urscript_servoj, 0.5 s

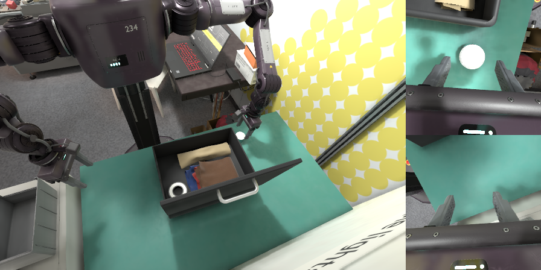R joints 105 80 -104 131 -73 7 75, 376 -239 262, 11 26 -96, 92 -39 0, 62. L joints 76 87 -109 104 -56 0 10, 337 419 75, -1 -15 -99, -100 9 0, 73. Torso joints 805. Base. Camera 750 -56 848, -50 30 -82, 45 89 6
servoj([1.8290, 1.3910, -1.8109, 2.2926, -1.2771, 0.1156, 1.3175]) # right
rq_move(111) # right
servoj([1.3204, 1.5101, -1.9005, 1.8079, -0.9776, 0.0010, 0.1681]) # left
rq_move(85) # left
set_torso([0.805])
set_base([0.000, 0.000, 0.0000])

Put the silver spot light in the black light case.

servoj([1.2829, 1.4614, -1.9217, 1.7691, -0.9245, -0.0094, 0.1764]) # left
set_base([0.000, 0.000, 0.0001])
